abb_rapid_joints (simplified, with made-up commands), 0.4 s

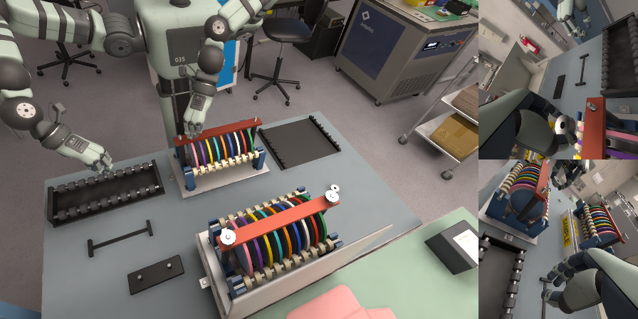R joints 163 63 9 105 34 -37 -103, 447 -349 178, 0 0 -100, 54 84 0, 13, tips 13 26 104, 20 51 105, 5 52 105, -9 33 55. L joints 137 4 61 110 35 -2 -20, 434 -90 211, -1 0 -100, -74 67 1, 13, tips 13 -22 105, 13 -57 105, 5 -38 53, -9 -36 47. Torso joints 766. Base. Camera 940 -224 734, -55 32 -77, 41 91 9
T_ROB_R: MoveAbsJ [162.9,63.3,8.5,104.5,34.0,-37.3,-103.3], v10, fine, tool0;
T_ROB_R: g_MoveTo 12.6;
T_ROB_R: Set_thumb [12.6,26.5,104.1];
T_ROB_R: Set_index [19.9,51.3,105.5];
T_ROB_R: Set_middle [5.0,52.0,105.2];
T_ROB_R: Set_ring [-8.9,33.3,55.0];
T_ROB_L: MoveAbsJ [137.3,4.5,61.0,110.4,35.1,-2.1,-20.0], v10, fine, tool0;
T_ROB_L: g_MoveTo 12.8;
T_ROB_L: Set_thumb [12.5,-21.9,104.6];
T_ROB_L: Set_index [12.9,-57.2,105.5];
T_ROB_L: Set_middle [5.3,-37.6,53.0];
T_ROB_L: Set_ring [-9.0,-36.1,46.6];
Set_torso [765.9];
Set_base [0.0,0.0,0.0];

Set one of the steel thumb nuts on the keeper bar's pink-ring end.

T_ROB_R: MoveAbsJ [162.9,63.2,8.7,104.6,34.0,-37.4,-103.0], v10, fine, tool0;
T_ROB_R: Set_thumb [12.8,26.4,104.1];
T_ROB_R: Set_index [19.8,51.4,105.4];
T_ROB_R: Set_middle [4.9,52.3,105.7];
T_ROB_R: Set_ring [-8.9,33.5,54.4];
T_ROB_L: MoveAbsJ [137.6,-0.6,64.4,108.4,35.5,-2.7,-18.0], v150, fine, tool0;
T_ROB_L: g_MoveTo 0.0;
T_ROB_L: Set_thumb [13.8,-37.4,100.7];
T_ROB_L: Set_index [14.8,-42.3,101.4];
T_ROB_L: Set_middle [5.3,-37.6,52.9];
Set_torso [764.9];
Set_base [-0.1,0.0,0.0];
